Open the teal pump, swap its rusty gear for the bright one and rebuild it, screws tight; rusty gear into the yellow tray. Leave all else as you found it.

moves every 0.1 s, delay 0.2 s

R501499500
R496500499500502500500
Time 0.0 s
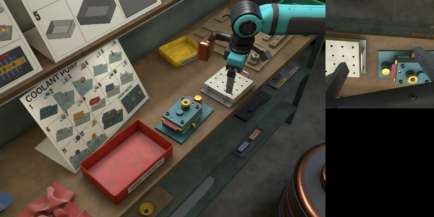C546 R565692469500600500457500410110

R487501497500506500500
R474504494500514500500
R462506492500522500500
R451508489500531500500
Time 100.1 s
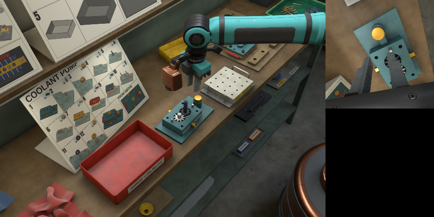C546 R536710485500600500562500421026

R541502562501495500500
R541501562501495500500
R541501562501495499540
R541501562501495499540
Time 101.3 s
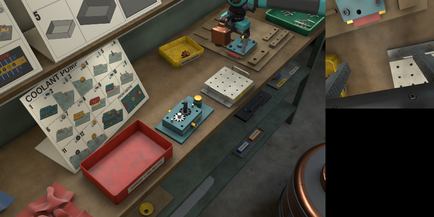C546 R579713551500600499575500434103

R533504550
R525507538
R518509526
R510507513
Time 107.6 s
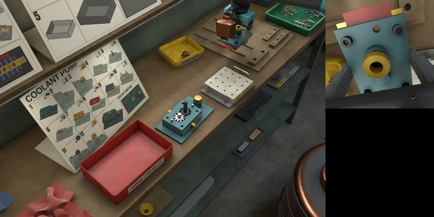C546 R576707546500600500577500436088

R464492443
R464492443
R465492444500499501500
R465492444
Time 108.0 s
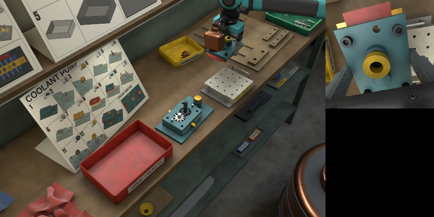C546 R563706526501600500578500437088

R465493444
R464493444499499500500
R464492444
R465492444
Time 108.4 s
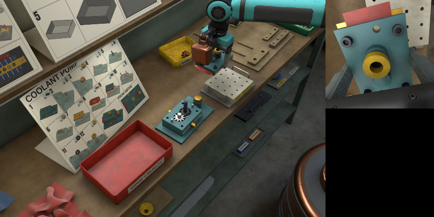C546 R550705506500600501578500437088

R465492444
R465493444
R465494445
R469497450
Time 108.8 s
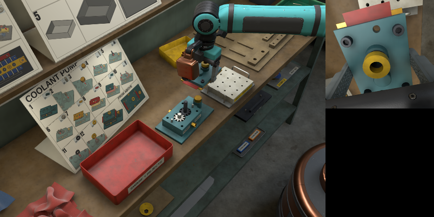C546 R537704486501600500578500438088

R473500456
R480506467
R486511478
R493514489
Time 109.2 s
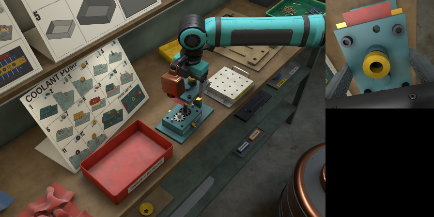C546 R526705468501600500578500438088

R498513496
R501506500
hold
hold
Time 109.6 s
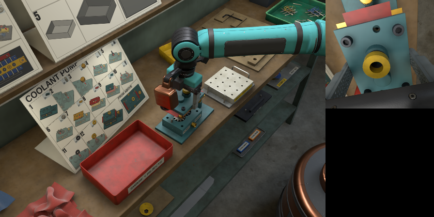C546 R523712464500600500579500438088

hold
R501494500
hold
R502494501
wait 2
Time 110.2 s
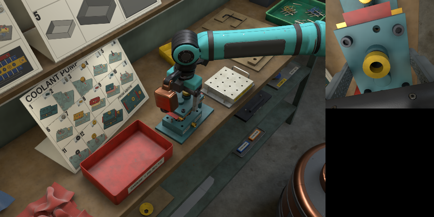C546 R523713463500600500579500438088

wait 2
R501494501
R500495503
R500497503
R500498502
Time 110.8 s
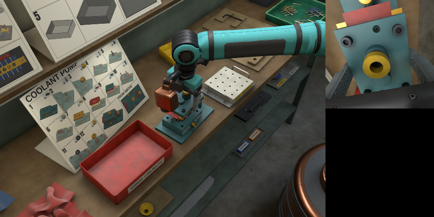C546 R523713464500600500579500438088

R501499501
R501500501
R502500501
R502500500
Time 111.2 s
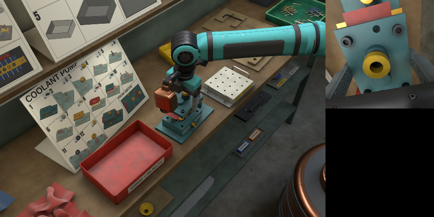C546 R522715464500600500579500438088

R502500500
R501500500
R501500501
R501500501
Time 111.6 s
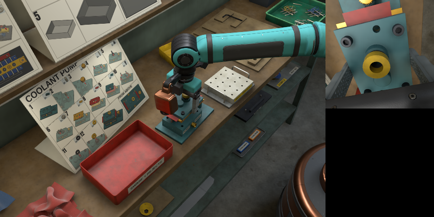C546 R522717464500600500579500438088

R502500501
R502500500
R502500500
R501500500
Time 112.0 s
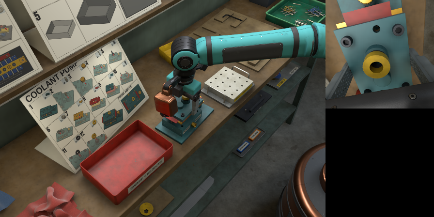C546 R522720464500600500579500438088

R501500501
R501500501
R502500501
R502499500
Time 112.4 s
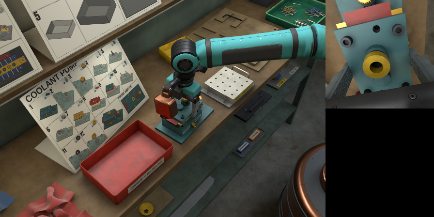C546 R522722464500600500579500438088

R501499500
R501499500
R501500501
R502500501
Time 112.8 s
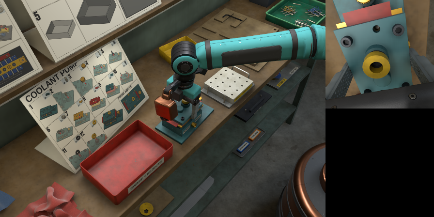C546 R522724464500600500579500438088

R502500501
R501500500
R501500500
R501500500
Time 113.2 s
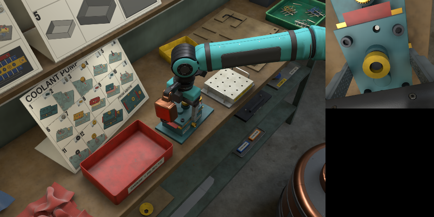C546 R522727464500600500579500438088

R502500501
R502500501
R501494501500500500500
hold
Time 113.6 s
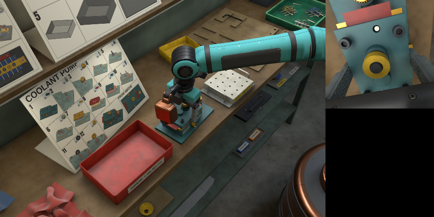C546 R523728464500600500579500438088

hold
hold
hold
hold
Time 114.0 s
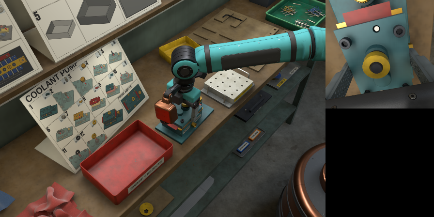C546 R522728464500600500579500438088

hold
hold
hold
hold
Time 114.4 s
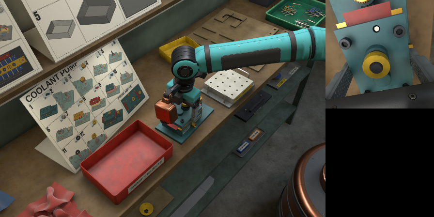C546 R522728465500600500578500438088

R501498500500499500516
hold
hold
R501500500500500500500
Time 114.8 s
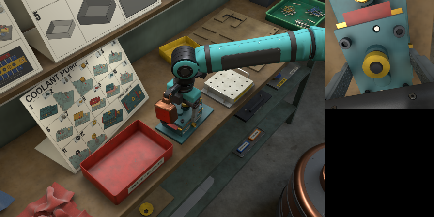C546 R522727464500600500579500439104

R501498501
R502488501
R502477501500502500500
R503467500500508500500
